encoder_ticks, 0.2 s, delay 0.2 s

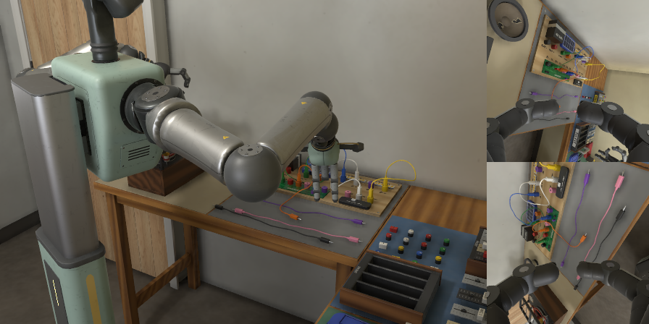R joints 107 100 -101 129 -52 8 -102, 478 -341 284, 55 44 -71, -48 -53 -70, 16, tips 0 -18 129, 23 103 129, 0 16 131, -23 98 133. L joints 135 109 -115 134 -56 8 -104, 478 345 342, 68 -48 -56, 35 -46 82, 16, tips 0 18 129, 23 -102 129, 0 -16 131, -23 -103 129. Torso joints 777. Base. Camera -458 -1211 849, 55 73 -40, 79 -61 -3
3267,3187,904,3518,1455,2136,893,16,0,-18,129,23,103,129,0,16,131,-23,98,133,3580,3293,734,3567,1410,2135,870,16,0,18,129,23,-102,129,0,-16,131,-23,-103,129,777,0,0,2048

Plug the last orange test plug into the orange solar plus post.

3267,3183,905,3520,1455,2134,897,16,0,-18,129,23,102,129,0,16,131,-23,102,129,3580,3295,733,3563,1411,2137,866,16,0,19,128,23,-102,129,0,-16,131,-23,-103,129,777,28,-101,2134
